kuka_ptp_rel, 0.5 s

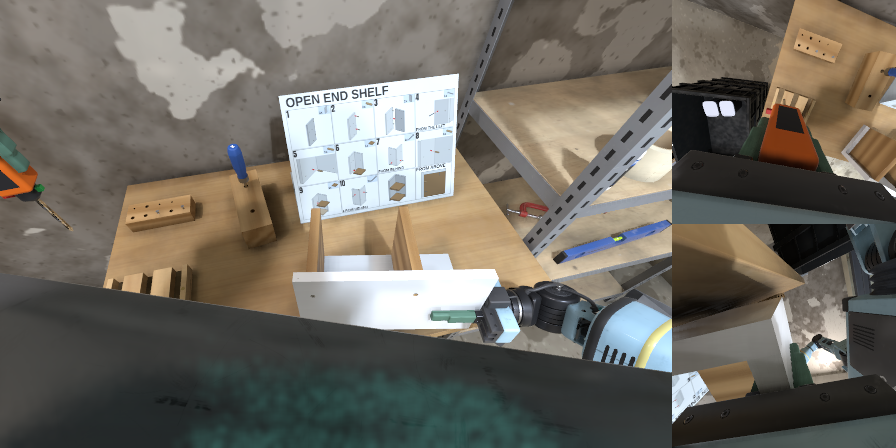R joints 44 51 -76 87 -18 62 -116, 330 -137 91, -15 99 -3, -98 -15 14, 18. L joints 104 88 -78 107 95 -107 47, 335 513 343, -1 1 -100, 45 -89 -1, 42. Torso joints 511. Base. Head 9 53. Camera 96 11 627, 59 9 -80, 15 -99 0

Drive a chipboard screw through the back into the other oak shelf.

R: PTP_REL {A1 5.79, A2 4.64, A3 -3.15, A4 8.02, A5 3.10, A6 -3.70, A7 22.89}
R: GRIP(0.8)
L: PTP_REL {A1 -3.43, A2 -15.34, A3 -5.30, A4 -21.75, A5 -5.77, A6 8.27, A7 -9.78}
L: GRIP(31.8)
